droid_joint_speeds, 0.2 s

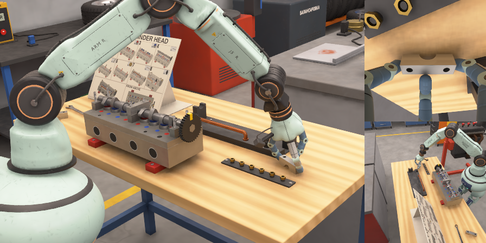R joints 52 45 88 32 25 -103, 391 -501 29, 29 -20 -94, 87 45 17, 55, tips 0 -46 147, 45 29 148, 6 -3 134. Torso joints 244. Base. Camera -793 -885 655, 78 50 -38, 51 -86 -6

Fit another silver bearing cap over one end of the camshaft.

[0.00, -0.18, 0.07, -0.16, 0.08, 0.23, 0.72, 0.000, 0.000, 0.000, 0.000, 0.000, 0.000, 0.000, 0.000, 0.000, 0.000, 0.000, 0.000, 0.00]
